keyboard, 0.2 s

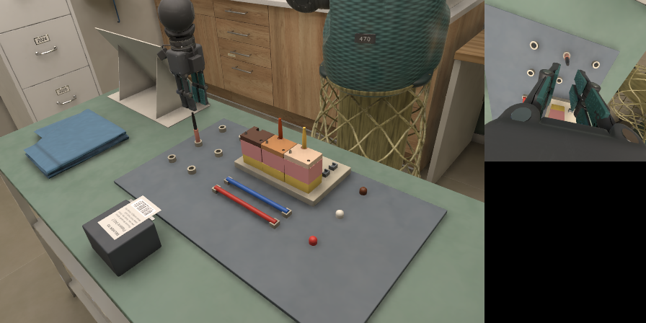R -178 451 940, 1 100 0, 70 -1 72, 29. Base. Camera 618, -6 58 81, 100 10 0

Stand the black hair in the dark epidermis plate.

> a4 f8 w3
